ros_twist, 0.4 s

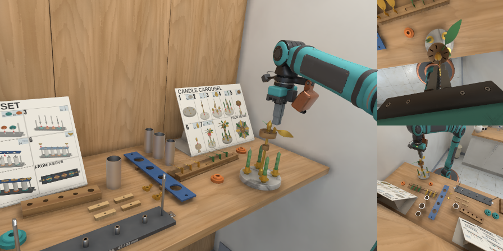R 409 -232 241, 0 1 -100, -12 -99 -1, 4. Camera 56 700 517, 59 -74 -32, -77 -64 8

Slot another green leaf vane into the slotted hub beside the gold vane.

twist: {linear: {x: 0.169, y: -0.003, z: 0.036}, angular: {x: 0.00, y: 0.01, z: 0.00}}
gripper: {position: 0.010}
